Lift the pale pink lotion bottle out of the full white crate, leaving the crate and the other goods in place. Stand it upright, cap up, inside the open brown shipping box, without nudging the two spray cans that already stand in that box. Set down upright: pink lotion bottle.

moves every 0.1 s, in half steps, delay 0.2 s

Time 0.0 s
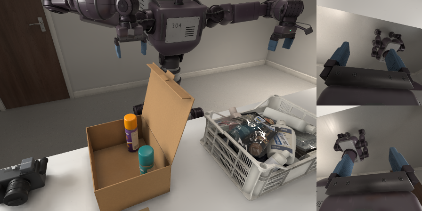C533 R472562440500600499407500463094e393513475 L655571492499600500407499463094e677532576

hold
R500492502 L500492500
R498474502498500500500e491528491 L500474502498500500500e498494504
R496456502e489540483 L498454504e496488504
R498446502498500498500e495534480 L498444504e496482500
R498454502500500500500e501524482 L500454502e494482496
R502460498e505514482 L502462496e496480494
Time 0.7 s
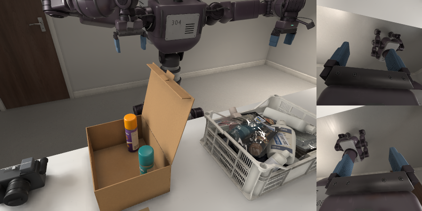C533 R472555440501600498407500463094e392517474 L654564493499600498407499463094e676531577

R502468496e507506486 L502472494502500500500e496480494
R500484498502500500500e507504490 L500484498e496484496
R500498498e504508494 L500498500
Re504506496
hold
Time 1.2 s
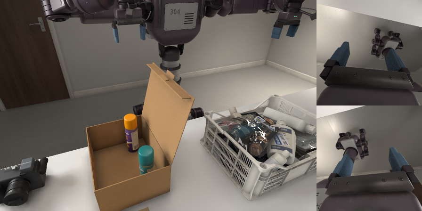C533 R472547440500600499407500463094e393521470 L655556492499600499407499463094e675526576

hold
R502498500498500500460
R520504497494502500460e511498485
R545514493490502497460e524508467
R571526488486502495460e548534443
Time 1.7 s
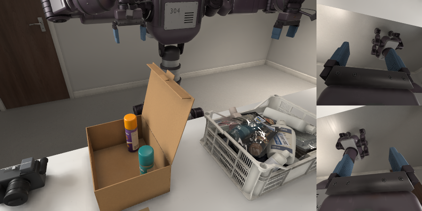C533 R473548440500600498407500463094e393522470 L655556492499600499407499463094e675526576

R587536488486502495500
R595546486484504495500e573556426
R597552482484504495500e574542435
R597554484484504495500e578544441
R597556484486504493500 L500500500
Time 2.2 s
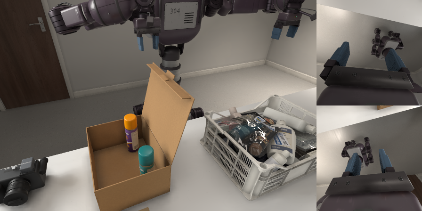C533 R493557436503599486406498466049e406531455 L655556492499600499407499463094e675526576

R595558482486502493500
R595558480486502495500
R595556482484504495500
R595556482484504495500
R595556480484504493500
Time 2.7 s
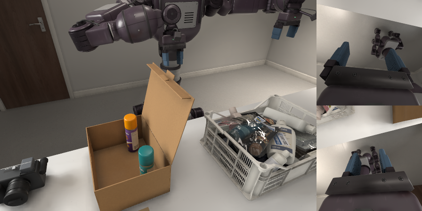C533 R518571432507596474405498469049e428544442 L655556492499600499407499463094e675526576

R595554480482504493500
R597552480482504493500
R599552480480504495500
R600550478480506493500e592540500
R600548478480506493500
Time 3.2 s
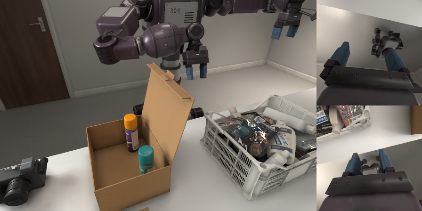C533 R544585428510591459404498472049e451555437 L655556492499600499407499463094e675526576

R597546480478506493500
R595542482478504493500e586508503
R579534485482504495500e574492501
R559526486486504495500e556490502
R539516488490502495500e536492500
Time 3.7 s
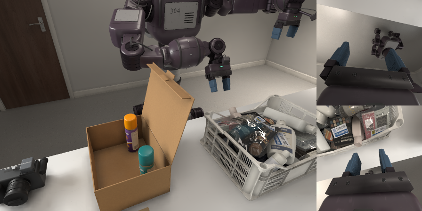C533 R569597423513581443403499477049e474562437 L655556492499600499407499463094e675526576

R522510493494502498500e522492499
Re510492499
R502502498
hold
hold
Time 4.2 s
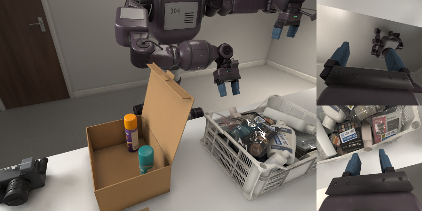C533 R577599422513577437402499479049e484559438 L655556492499600499407499463094e675526576

R507518484 L500500500
R514536471
R517548461e516506505
R517550459e518490499
R512544463e516490499
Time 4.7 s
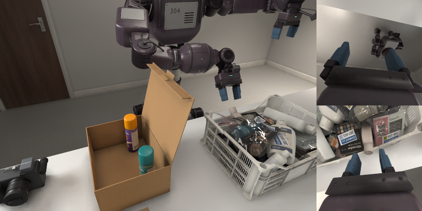C533 R578605418513577438402499479049e485560438 L655556492499600499407499463094e675526576

R508534472
R505522482
R503514488
hold
hold
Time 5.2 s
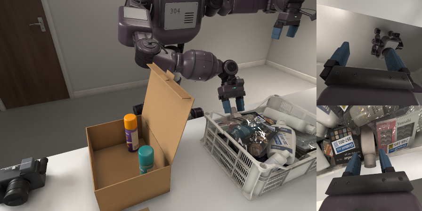C533 R581614410513577437402499479049e489560439 L655556492499600499407499463094e675526576

hold
R500500500500500500460
R500500500500500500460
R500500500500500500460
hold
R500500500500500500460
R500500500500500500471
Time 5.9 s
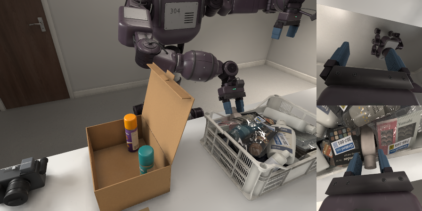C533 R581614410513577437402499479036e489560439 L655556492499600499407499463094e675526576

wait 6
R500494500504500500500
R500486504510500501500
R497476508514500503500
R495468514516500503500
R495458518518500505500
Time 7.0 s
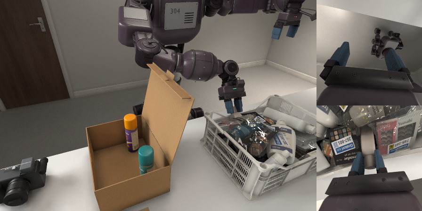C533 R581613410513579440402500479028e489560439 L655556492499600499407499463094e675526576

R495450522522500505500
R494438524526500506500
R495428520528500508500
R497416510532500508500e509464491
R500410498534502508500
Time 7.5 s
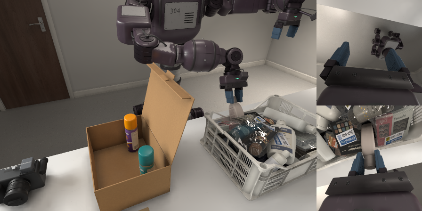C533 R580602415510590457402500478028e488554436 L655556492499600499407499463094e675526576

R505406488536500508500
R507408478534500508500
R508424476530500506500
R503446478524500504500
R501470486512500503500
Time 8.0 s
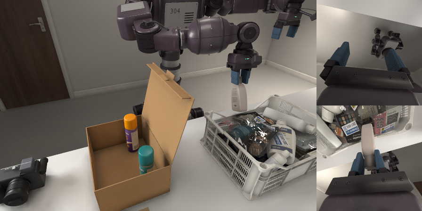C533 R580580414503599486402499478028e493542434 L655556492499600499407499463094e675526576

hold
R502498502500500500500
hold
R500500500
hold
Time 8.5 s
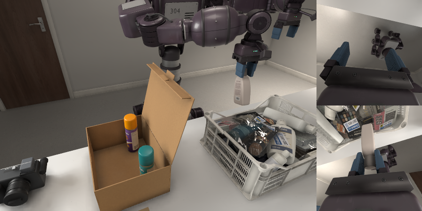C533 R581572411500600497402500478028e496537434 L655556492499600499407499463094e675526576

R484496501
R462492506502502502500
R433486510504504502500
R413482514506506500500
R401478518506506500500e401488486
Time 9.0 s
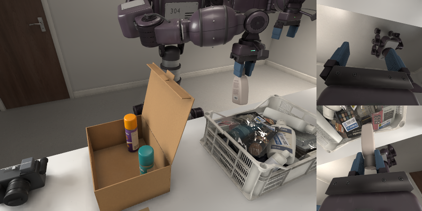C533 R577572412500600497402500479028e493538433 L655556492499600499407499463094e675526576

R395476519508506503500e396480489
R395474519508506503500e394464493
R392476521510508503500e394464499
R392472521510508503500e395470507
R394472521510508503500
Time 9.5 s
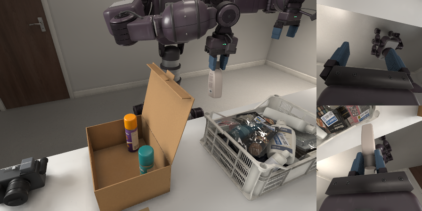C533 R553567416499600503401500484028e468534430 L655556492499600499407499463094e675526576

R396470521510508501500
R396468521510508501500
R394466521510508503500
R394466521512510503500
R396464521512510501500
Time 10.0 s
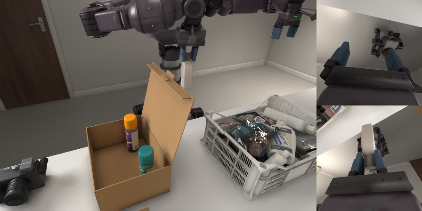C533 R526559421499599511400500491028e442529434 L655556492499600499407499463094e675526576

R397466517512510501500
R395468507512510501500
R396472495512510501500
R399480476510508501500
R405488456510508501500
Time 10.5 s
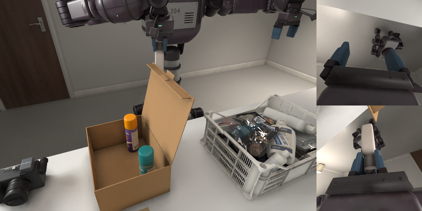C533 R499551426500598521400500500028e418522445 L655556492499600499407499463094e675526576

R418500437508506501500
R431508421504504500500e492498507
R446516408502504500500e511502491
R458522401e525500478
R468528398e536504470
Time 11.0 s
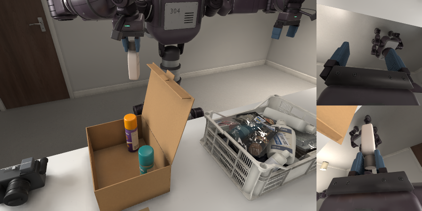C533 R476549413502596528400500506028e407518454 L655556492499600499407499463094e675526576

R475532396e546514463
R479534396
R480542399
R482550403
R484558407
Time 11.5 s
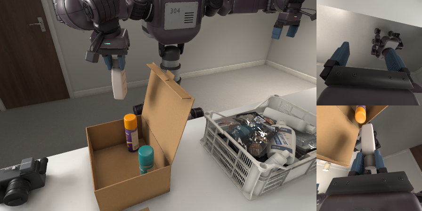C533 R467556388502596529400500507028e417521446 L655556492499600499407499463094e675526576

R485572421
R488586439
R494598462
R499606482
R502610496
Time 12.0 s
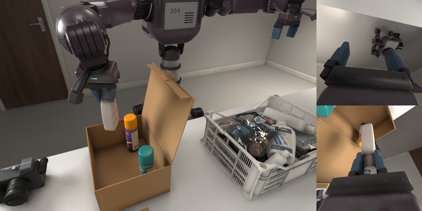C533 R462573367502595530400500507028e435529436 L655556492499600499407499463094e675526576

R502610500
R502606500
R502602500
R502586500
R502564500
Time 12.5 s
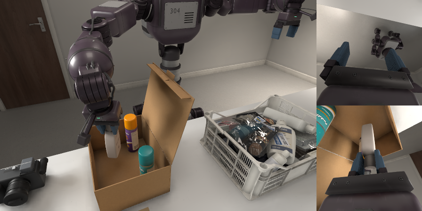C533 R462601364502596529400500507028e444542435 L655556492499600499407499463094e675526576

R500540500
R500524500
R500510500
hold
hold
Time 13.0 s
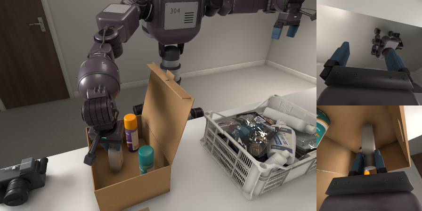C533 R462616365502596529400500507028e453550435 L655556492499600499407499463094e675526576

R500504500
R500506500500500500524
R500508500
hold
hold
hold
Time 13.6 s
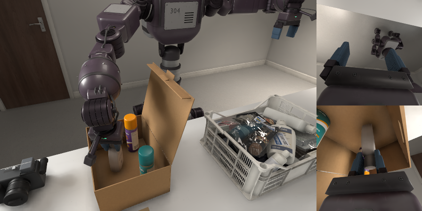C533 R462616365502596529400500507029e454550434 L655556492499600499407499463094e675526576

hold
R500496500
R500486500
R500470500
R500444500
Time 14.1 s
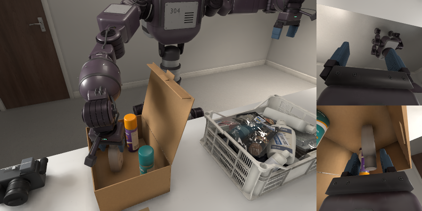C533 R462617365502596529400500507052e454550435 L655556492499600499407499463094e675526576

R500424500
R500410500
R500408500
R500422500
R500444502
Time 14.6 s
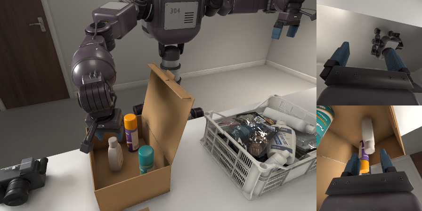C533 R462602364502596529400500507052e444543435 L655556492499600499407499463094e675526576

R502472500
R500490500
hold
R500500500
hold
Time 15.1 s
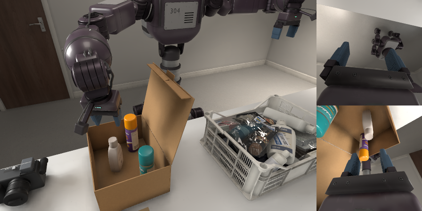C533 R462590365502596529400500507052e440536435 L655556492499600499407499463094e675526576

hold
hold
hold
hold
hold
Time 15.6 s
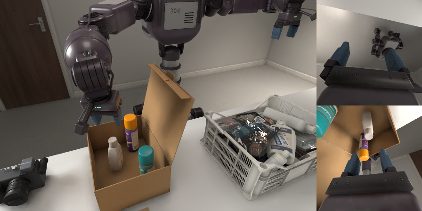C533 R462590365502596529400500507052e440536435 L655556492499600499407499463094e675526576

hold
hold
hold
hold
hold
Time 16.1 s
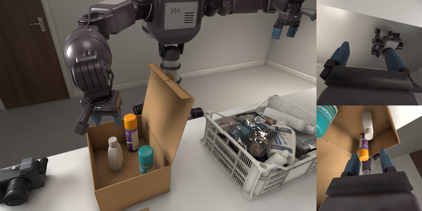C533 R462590365502596529400500507052e440536435 L655556492499600499407499463094e675526576

done
